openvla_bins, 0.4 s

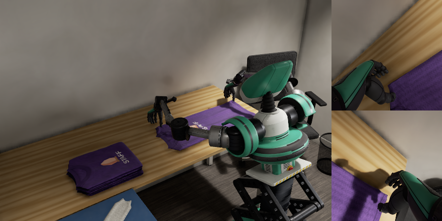R 463 -91 2444, 10 91 41, -51 -30 80, 60, tips 15 9 125, 21 85 125, 4 85 125, -12 85 122, -27 87 109. L -50 81 2188, 8 92 39, 50 30 -81, 60, tips 15 -9 124, 21 -84 125, 4 -85 126, -12 -84 122, -28 -87 109. Base. Camera 1209, -4 -86 -50

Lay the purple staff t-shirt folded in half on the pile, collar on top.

131 105 109 141 123 135 161 128 128 128 128 128 128 128 128 128 128 128 128 128 128 128 130 104 109 144 123 135 160 128 128 128 128 128 128 128 128 128 128 128 128 128 128 128 128 128 128
